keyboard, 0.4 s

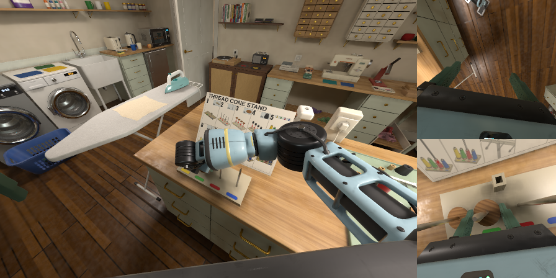R -15 510 381, 26 87 42, 85 0 -52, 56. L -415 256 95, 0 100 0, -86 0 -51, 110. Base. Camera 567, 0 67 74, 100 0 0

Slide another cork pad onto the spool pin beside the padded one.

R> f16 w1 z12
